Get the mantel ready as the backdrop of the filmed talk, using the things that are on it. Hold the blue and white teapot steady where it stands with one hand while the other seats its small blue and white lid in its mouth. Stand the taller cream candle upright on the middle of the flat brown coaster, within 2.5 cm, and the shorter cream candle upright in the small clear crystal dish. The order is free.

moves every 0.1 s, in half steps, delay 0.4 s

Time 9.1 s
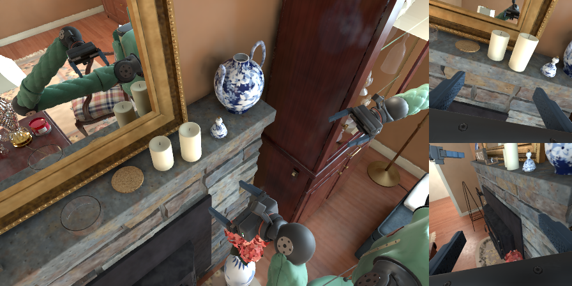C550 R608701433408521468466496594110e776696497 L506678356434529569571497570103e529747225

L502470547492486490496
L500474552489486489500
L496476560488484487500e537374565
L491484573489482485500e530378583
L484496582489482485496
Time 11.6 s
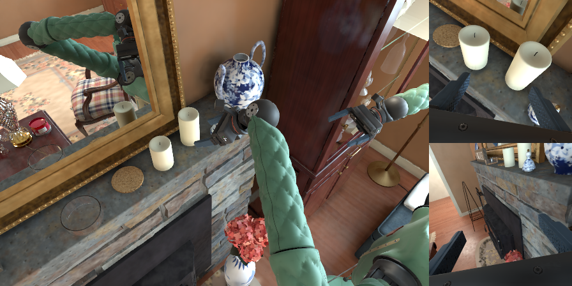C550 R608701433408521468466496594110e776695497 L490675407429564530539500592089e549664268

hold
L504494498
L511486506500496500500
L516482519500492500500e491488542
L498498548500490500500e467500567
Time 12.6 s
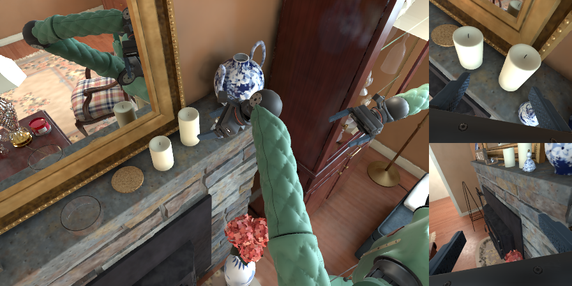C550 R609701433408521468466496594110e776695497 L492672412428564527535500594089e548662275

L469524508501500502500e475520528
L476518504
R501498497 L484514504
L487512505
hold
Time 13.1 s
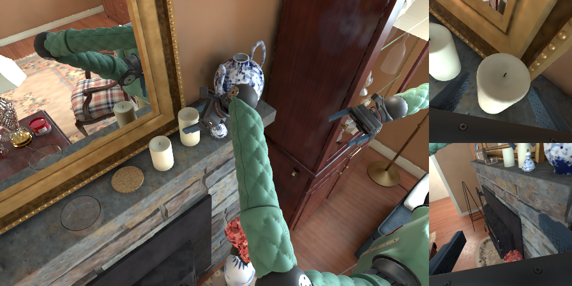C550 R608701433408521468466496594110e776695497 L478683428427565523529500596089e536668291

hold
L503496497500500500460
L503496497500500500460
R503498497 L503496497501500502460
L503498497501500502460
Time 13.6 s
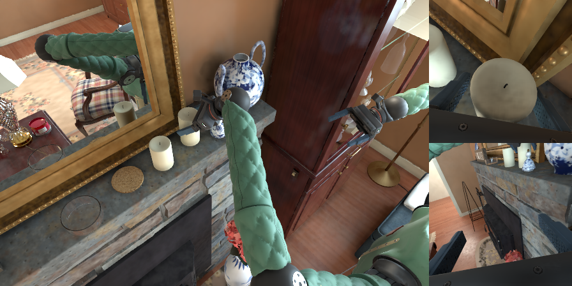C550 R608701433408521468466496594110e776695497 L473687430427564523529500596089e534670293

L501498497500500500490
L502498499500500500490
L502492499500500500490
L501466497
L503434497
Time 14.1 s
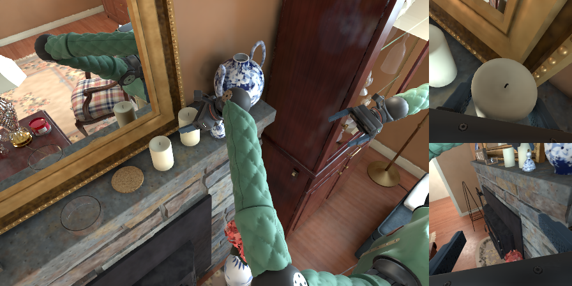C550 R608701433408521468466496594110e776695497 L474687430426564523529500596068e534670293

L507404497500506500500e512482525
L507388497501510502500e511484526
L499382492501512502500e510486524
L484392483501514502500e506492519
L461414462500514500500e493506503
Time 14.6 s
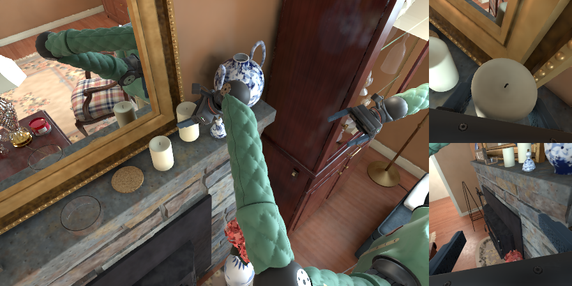C550 R608701433408522468466496594110e776695497 L473679430427564523530500595068e536668294

L440444443500514500500e482520488
L426466431501512502500e476530478
L421482424503510501500
L421492424502510499500
L425496427500512500500
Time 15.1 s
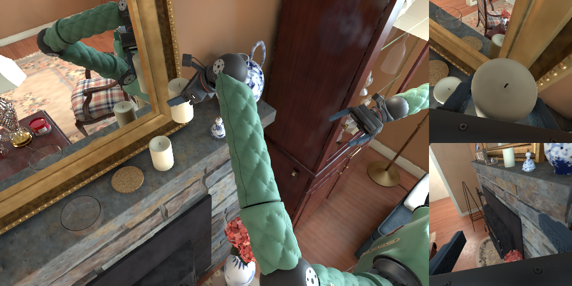C550 R609701433408521468466496594110e776695497 L469654426430565531540500592068e538666295

L427504428499512503500e469542478
L431516431501512502500e467548477
L436538438500512500500e467552472
L446558447500512500500e467556468
L460578460501512502500e470562463
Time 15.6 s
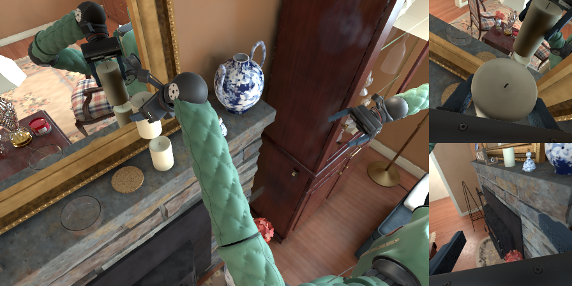C550 R608701433408522468466496594110e776695497 L445650405435564540552500586068e532674285

L473586470501510502500e472562464
L485572478500508500500
L492552486499508498500
L500526494
hold
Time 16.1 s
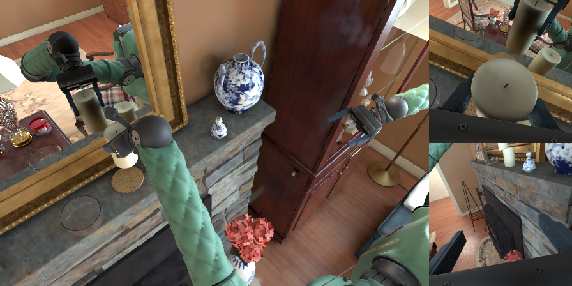C550 R608701433408522468466496594110e776696497 L429667390439564547561500579068e524690272

hold
hold
L506508498
L506522498501498502500
L506526498
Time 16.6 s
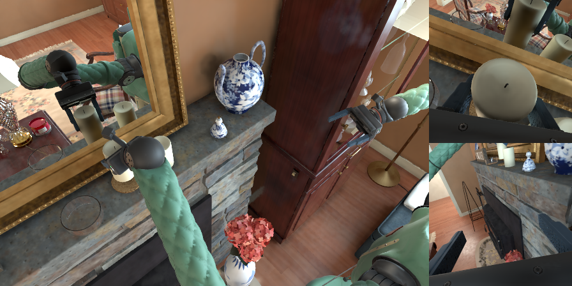C550 R608701433408521468466496594110e776696497 L426677388442564549564500577068e522698266

L506520500
L507514501
L507510501499500498500
L506506500
L504502498500500500522
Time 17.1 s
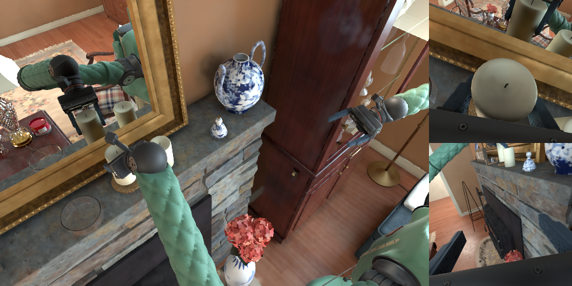C550 R608701433408522468466496594110e776696497 L427682388441564549563500577068e521700264

L504498498
hold
hold
hold
hold
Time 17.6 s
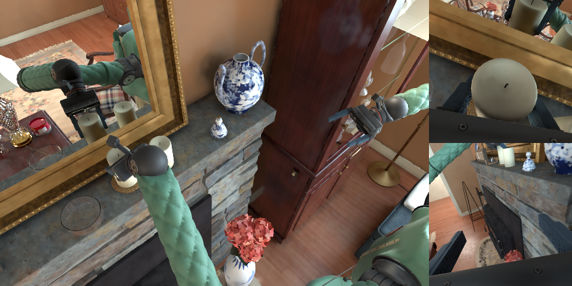C550 R608701433408521468466496594110e776696497 L427686388441564549564499577068e521702263

L507492497
L524476484e499502498
L544456471500498500500e505502487
L570446469500496500500
L590444478500494500500
L601454500500490500500
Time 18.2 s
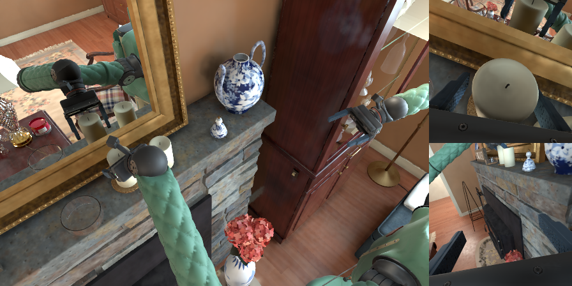C550 R608701433408521468466496594110e776696497 L427686388441564549564499577090e521702263

L607468519500486500500e516470502
L605478530498486501500e515466511
L602484534498484501500e518460517
L587502542500484500500e513458527
L562522550500484500500e506462536
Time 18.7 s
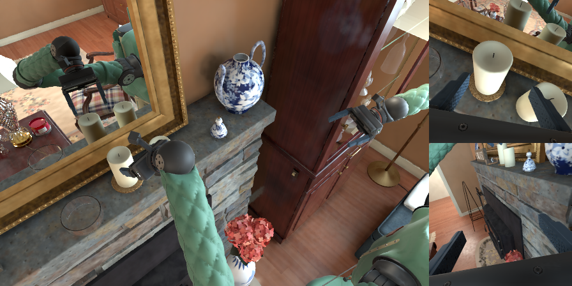C550 R608701432408521468466496594110e776696497 L446674382439564546560499580090e525699256

L521536546
L485536532500496500500
L482522514
hold
hold
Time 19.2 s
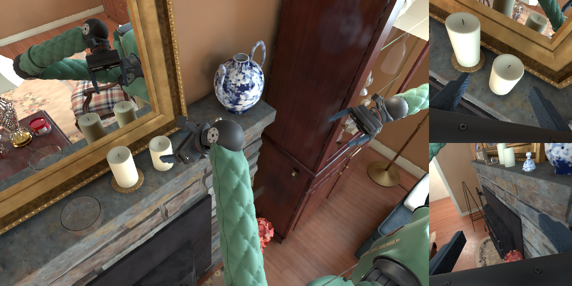C550 R608701433408521468466496594110e776695497 L469673393432564536547500588090e529690260

hold
hold
L503496501
L501498502
L501498502
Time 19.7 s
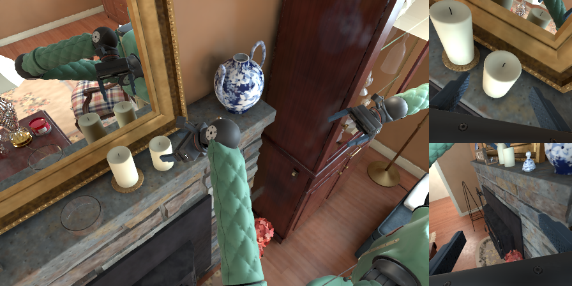C550 R608701433408522468466496594110e776695497 L466679397431564535545500589090e529690262

L503496501
hold
hold
hold
L487514510
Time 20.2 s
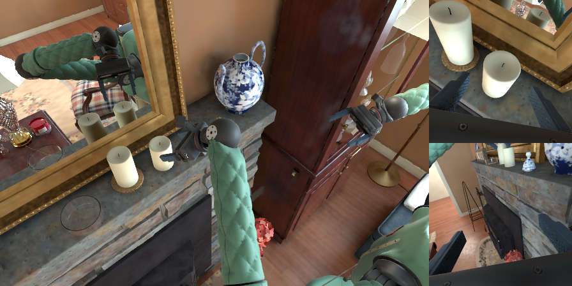C550 R608701433408521468466496594110e776695497 L466679398431564535545500589090e528690263

L466530518500502500500
L457540522
L459540521499500498500e480512530
L470528517
L481518512
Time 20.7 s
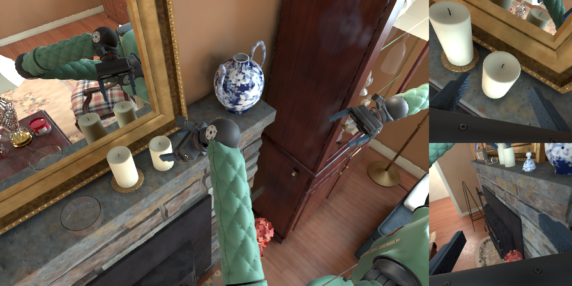C550 R608701433408521468466496594110e776695497 L465680398431564535545500589090e528690263

L490508506
L493506503
L499502503
hold
hold
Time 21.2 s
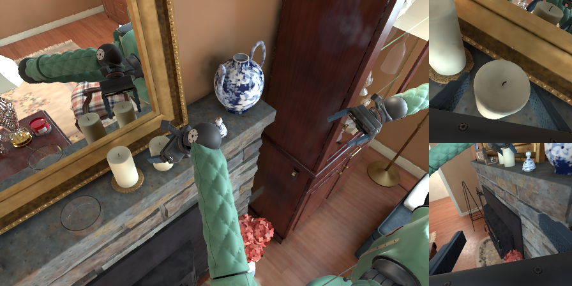C550 R608701433408522468466496594110e776695497 L454690404432565535546500589090e525692268

L502496499501500502460
L504496498501500502460
L506496498500500500460
L506496500500500500460
L504490500500500500490
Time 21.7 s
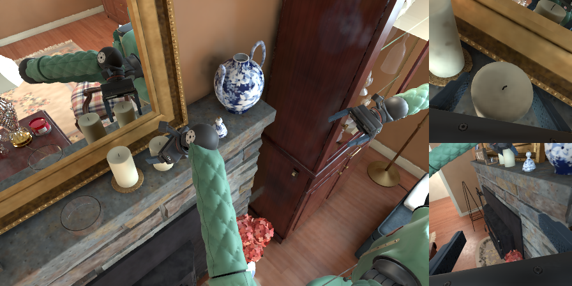C550 R608701433408521468466496594110e776695497 L453692404432565535546500589090e524692268

L503466497500500500490
L504442488500500500490
L500440457500496500500
L490452424500492500500e503510475
L484466403500490500500e499526461
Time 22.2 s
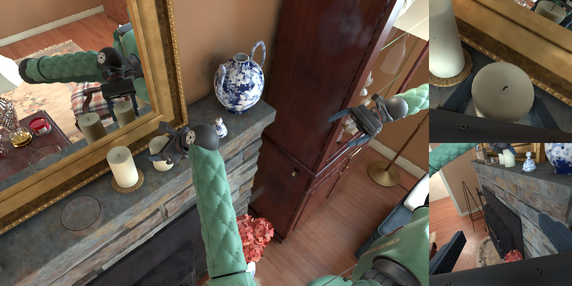C550 R608701433408521468466496594110e776696497 L453691404432564535546500589068e524692268

L481480395500490500500e502532456
L477486397500490500500e502534456
L474484400498490501500e501532461
L466480406498488501500
L454478415501486502500
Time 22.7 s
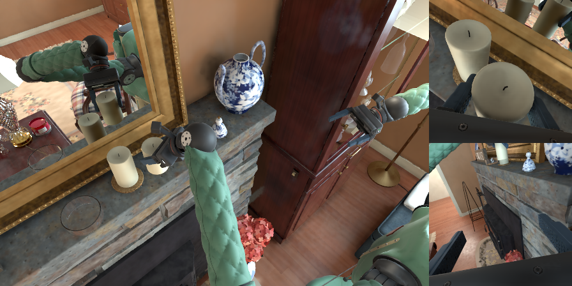C550 R608701433408521468466496594110e776695497 L450680390431564532542500591068e526693262

L435476431501486502500
L418478447500488500500e492490523
L408478464498488501500e489480541
L403482479499488503500e487474553
L403488484501488502500e485476558
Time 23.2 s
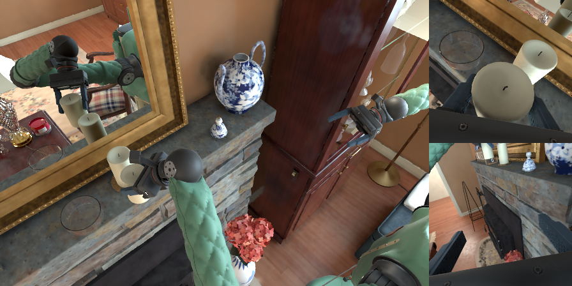C550 R608701433408521468466496594110e776696497 L440676364427564525532500595068e527702250

L407496484501490502500
L427502486499492503500
L450504488499494503500
L476502495501496502500
L496496500
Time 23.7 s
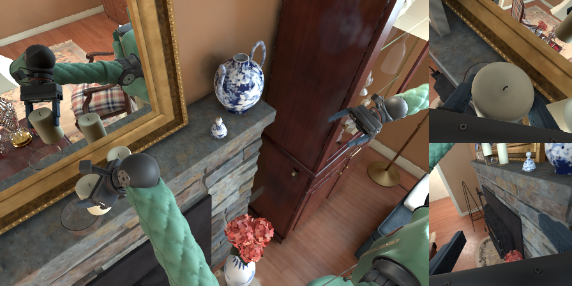C550 R608701433408522468466496594110e776696497 L414673354426565517522500598068e525698258

hold
hold
hold
L504496500
L506496500
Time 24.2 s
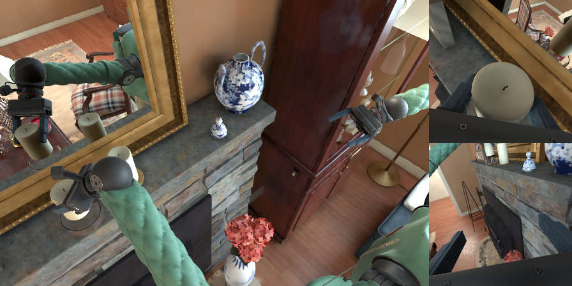C550 R608701433408522468466496594110e776696497 L401675352424564513517500599068e524696264

hold
hold
hold
L506520500
L506546498
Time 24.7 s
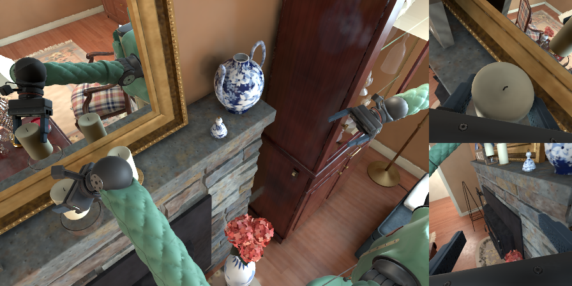C550 R608701433408522468466496594110e776696497 L401675352424564513517500599068e524696265

L503556497
L506550498e487530490
L506534500500498500500e488522498
L506516500
L507504501500500500500
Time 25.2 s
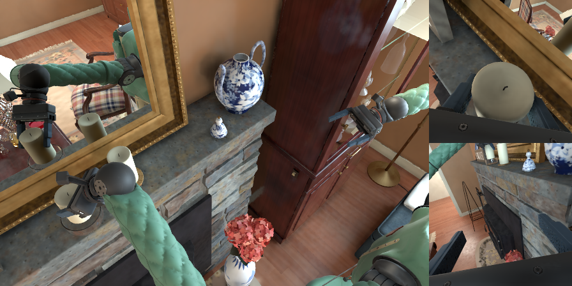C550 R608701433408521468466496594110e776696497 L401682352424564513517500599068e523699262

L507502501500500500522
hold
hold
hold
hold
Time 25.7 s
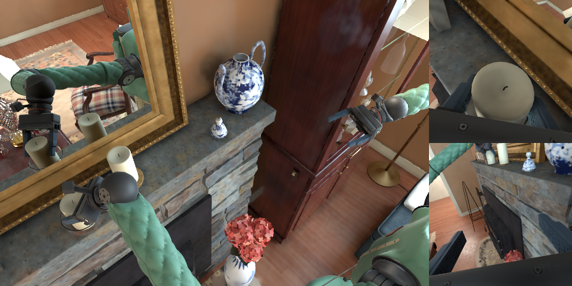C550 R608701433408521468466496594110e776696497 L401690352424564512516500599068e522704258

hold
R500496500500502500497 L508492499
R482494499499506498500 L524478496
R460490497498512494495e456428471 L543464493
R444486495499518492500e433430480 L553458491500504500500
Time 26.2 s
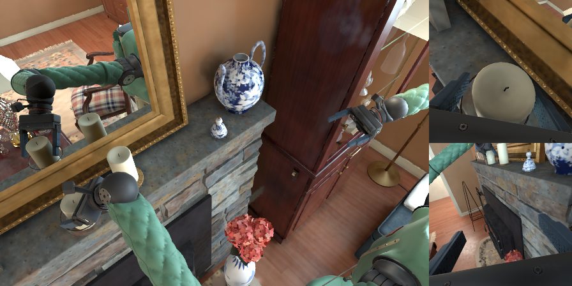C550 R608701433408522468466496594110e776696497 L401690352424564512516500599090e522704258

R436484496498522490495e417440488 L558460494500506500500
R428486499496524491500e410440485 L563460500503512501500
R422482500496524491493e401434476 L570460506505518502495
R418480499497526488500e396430467 L575464508505526502500
R413480499497528488494e390428459 L577466509508532503492
